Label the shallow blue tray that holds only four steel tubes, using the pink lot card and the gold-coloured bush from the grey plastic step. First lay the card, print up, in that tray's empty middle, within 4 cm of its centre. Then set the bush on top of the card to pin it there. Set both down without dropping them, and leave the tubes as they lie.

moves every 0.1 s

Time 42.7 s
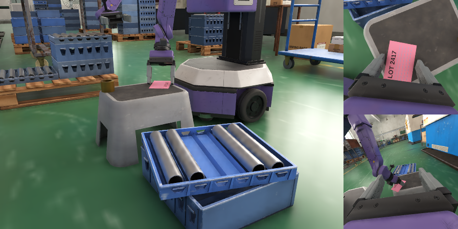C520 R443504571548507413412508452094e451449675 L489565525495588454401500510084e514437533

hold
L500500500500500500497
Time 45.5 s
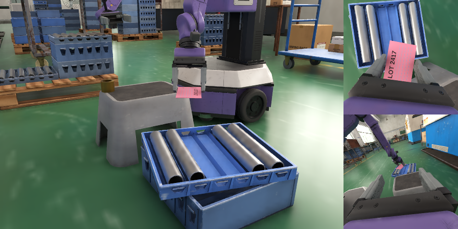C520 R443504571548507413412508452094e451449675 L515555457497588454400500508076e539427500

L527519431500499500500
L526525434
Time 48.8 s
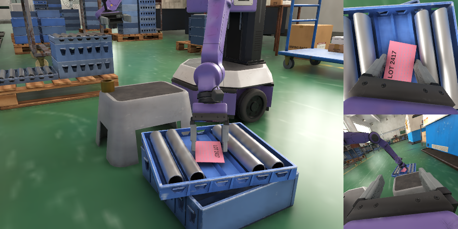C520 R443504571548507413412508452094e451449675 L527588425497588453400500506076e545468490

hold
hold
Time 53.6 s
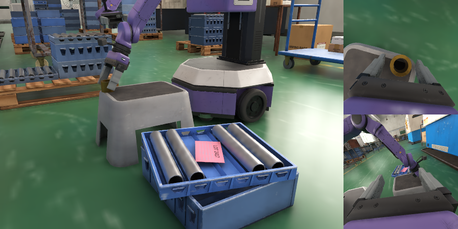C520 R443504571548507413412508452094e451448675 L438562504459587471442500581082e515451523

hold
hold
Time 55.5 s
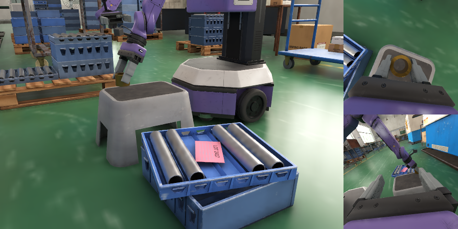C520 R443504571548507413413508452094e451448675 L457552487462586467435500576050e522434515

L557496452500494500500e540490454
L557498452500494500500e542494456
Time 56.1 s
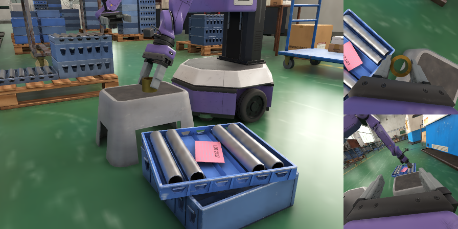C520 R443504571548507413412508452094e451448675 L483552465465586464427499568050e542431496

L556507452500493499500e545508471
L556509452499493500500e543510475
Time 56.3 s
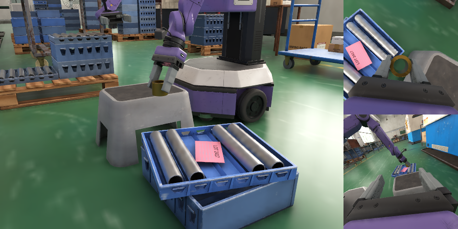C520 R443504571548507413412508452094e451448675 L492553457467587462425500566050e549432491

L555512452499493500500e542514477
L556515452499493500500e540516480
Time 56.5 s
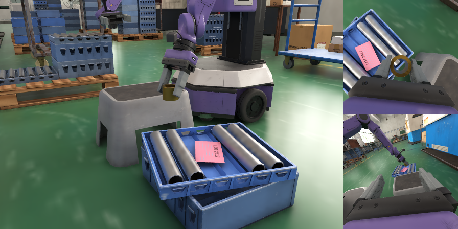C520 R443504571548507413412508452094e451448675 L500555450468586461422500563050e555434487

L554519454500494500500
L554523455500494500500
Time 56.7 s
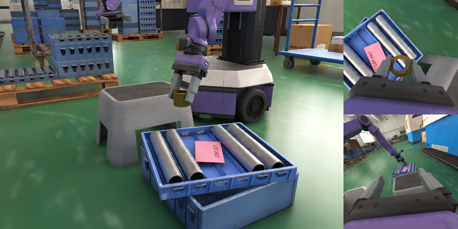C520 R443504571548507413412508452094e451448675 L509558443470586460420500560050e561437484

L549527458500494500500
L544530462499493500500
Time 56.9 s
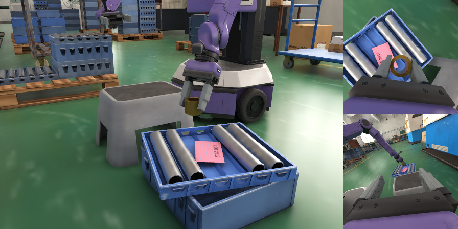C520 R443504571548507413412508452094e451448675 L517562436471586459418500558050e567441482

L535531470499493500500
L526528479499494500500
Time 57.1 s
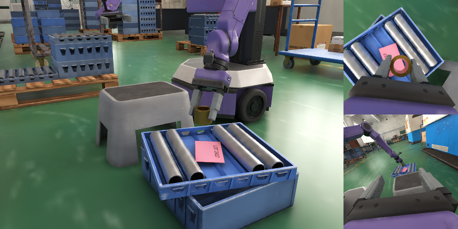C520 R443504571548507413412508452094e451448675 L523567431472586458416500555050e570447481

L516522487500496500500
hold
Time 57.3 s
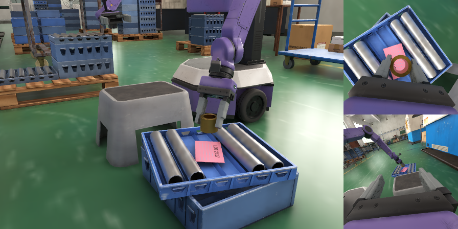C520 R443504571548507413412508452094e451448675 L526571428474586457415500552050e571451480

hold
hold
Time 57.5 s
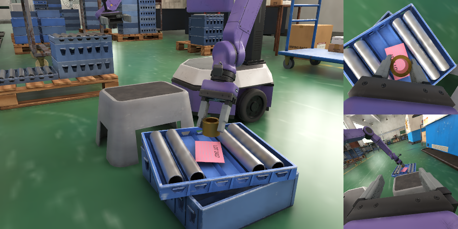C520 R443504571548507413412508452094e451448675 L527573427474586457414500552050e571452480

hold
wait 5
L497505498
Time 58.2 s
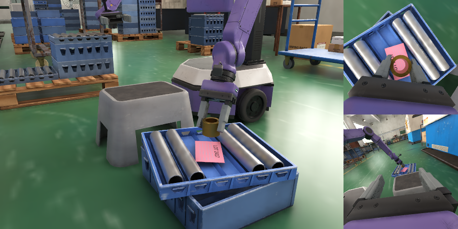C520 R443504571548507413412508452094e451448675 L527573427474586457414500552050e571452480

L495512495
L495522494
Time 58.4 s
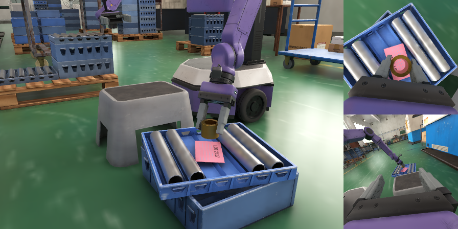C520 R443504571548507413412508452094e451448675 L526575426474586457414500552050e570454480

L497527494
L498527497
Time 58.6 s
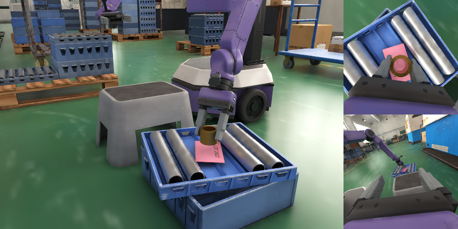C520 R443504571548507413412508452094e451448675 L525579425474586457414500552050e568458480

L499523499
L500516500e503519501
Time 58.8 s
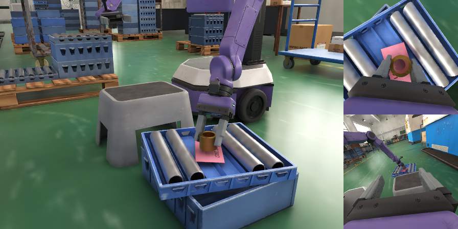C520 R443504571548507413412508452094e451448675 L525583425474586457414500552050e567462481

L501510500
hold
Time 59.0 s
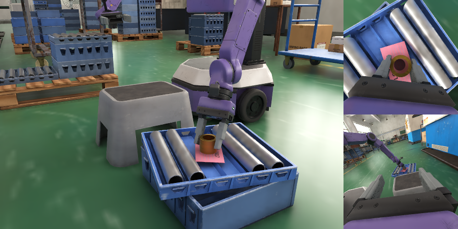C520 R443504571548507413412508452094e451448675 L525585425474586457414500552050e568465481

hold
hold
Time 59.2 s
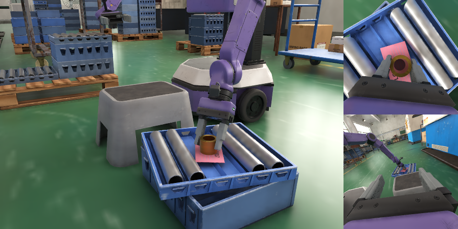C520 R443504571548507413412508452094e451448675 L525585425474586457414500552050e568466481

hold
L500500500500500500524
hold
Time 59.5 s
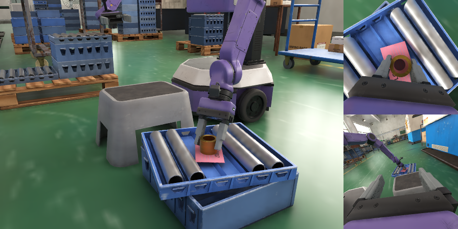C520 R443504571548507413412508452094e451448675 L525585425474586457414500552050e568466481

hold
hold
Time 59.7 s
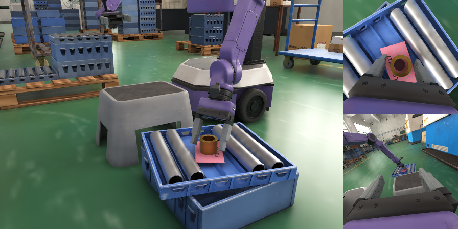C520 R443504571548507413412508452094e451448675 L525585425474586457414500552074e568466481

L500499501
L501492503
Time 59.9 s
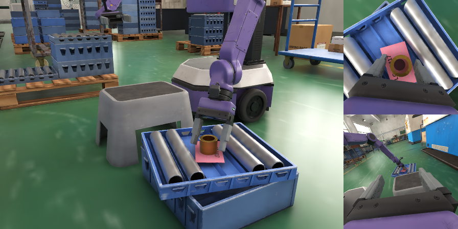C520 R443504571548507413412508452094e451448675 L525585425474586457414500552074e568466481

L503484505
L506472509
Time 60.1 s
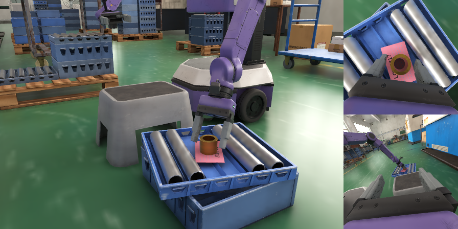C520 R443504571548507413412508452094e451448675 L525583426474586457414500552074e569464481

L509463513
L512454519
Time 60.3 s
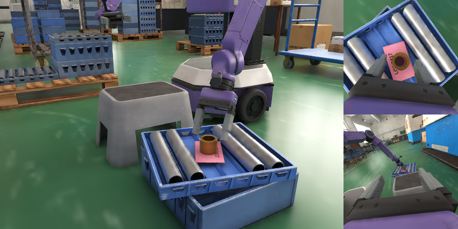C520 R443504571548507413413508452094e451449675 L527577428474586457414500552074e572459480

L515450523
L515451526
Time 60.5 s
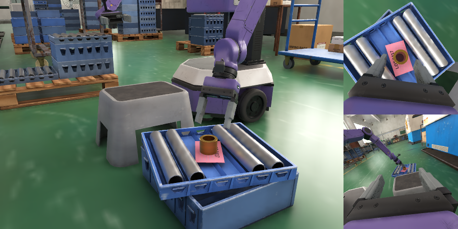C520 R443504571548507413413508452094e451449675 L529569431474586457414500552074e577452479

L515456526
L513464523
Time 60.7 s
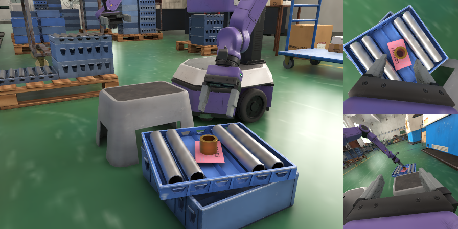C520 R443504571548507413413508452094e451449675 L531562435474586457415500552074e583445480

L511473518
L508483512
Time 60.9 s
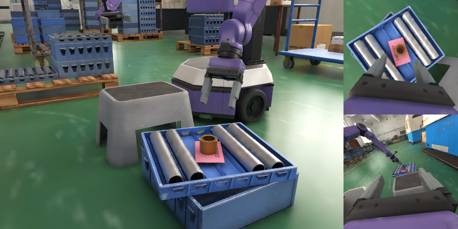C520 R443504571548507413413508452094e451449675 L533558438474586457415500552074e587440481

hold
hold
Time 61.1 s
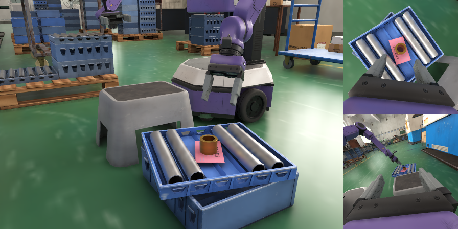C520 R443504571548507413413508452094e451449675 L534557439474586457414500552074e588438481

hold
hold
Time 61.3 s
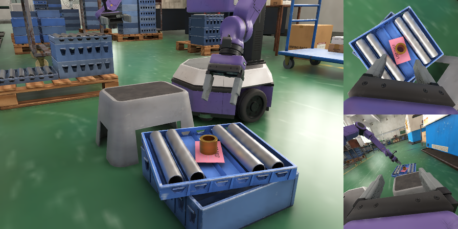C520 R443504571548507413412508452094e451448675 L534557439474586457414500552074e588438482

hold
hold
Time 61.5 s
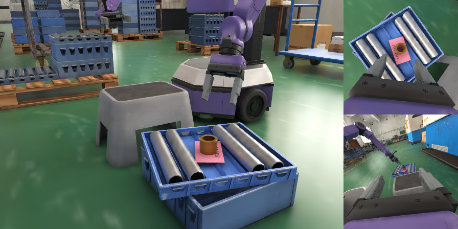C520 R443504571548507413412508452094e451448675 L534557439474586457414500552074e588438482

hold
hold
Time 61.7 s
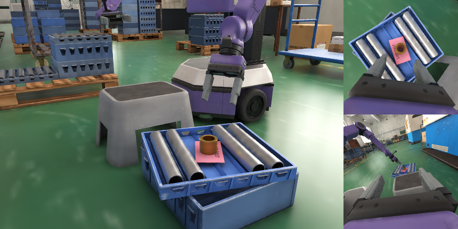C520 R443504571548507413412508452094e451448675 L534557439474586457414500552074e588438482

hold
hold
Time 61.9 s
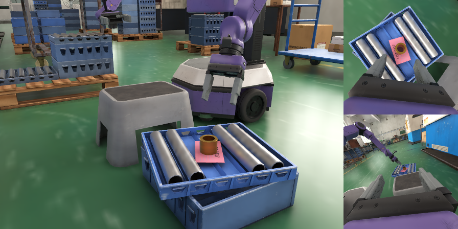C520 R443504571548507413412508452094e451448675 L534557439474586457414500552074e588438482

done
